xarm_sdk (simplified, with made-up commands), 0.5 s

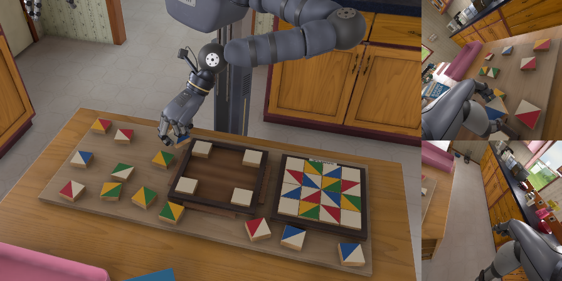R 484 -157 263, 0 0 -100, 100 0 0, 96, tips 15 -12 123, 21 106 124, 4 106 125, -13 107 122, -28 104 102. L 437 354 82, 0 0 -100, -100 6 0, 41, tips 15 -18 124, 24 -74 125, 6 -74 125, -10 -43 56, -22 -42 51. Base. Camera 873 974 754, -49 -55 -68, -75 67 0
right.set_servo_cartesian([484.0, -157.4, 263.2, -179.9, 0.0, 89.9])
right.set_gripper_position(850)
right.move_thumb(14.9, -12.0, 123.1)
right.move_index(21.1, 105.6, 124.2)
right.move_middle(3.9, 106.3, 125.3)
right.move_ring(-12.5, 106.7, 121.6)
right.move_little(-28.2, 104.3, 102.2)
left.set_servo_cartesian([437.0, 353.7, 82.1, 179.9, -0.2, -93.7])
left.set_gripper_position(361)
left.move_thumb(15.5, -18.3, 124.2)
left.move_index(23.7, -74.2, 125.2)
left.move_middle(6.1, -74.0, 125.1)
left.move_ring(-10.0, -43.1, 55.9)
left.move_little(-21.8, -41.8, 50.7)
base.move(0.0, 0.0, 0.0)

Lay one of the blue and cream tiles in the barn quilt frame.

right.set_servo_cartesian([484.2, -157.5, 263.1, -180.0, 0.0, 89.9])
left.set_servo_cartesian([396.8, 402.3, 82.3, 180.0, -0.3, -115.0])
left.set_gripper_position(228)
left.move_thumb(16.5, -32.9, 121.7)
left.move_index(22.7, -67.1, 124.2)
left.move_middle(6.0, -67.8, 124.0)
left.move_ring(-10.2, -42.6, 56.2)
left.move_little(-21.4, -41.6, 51.0)
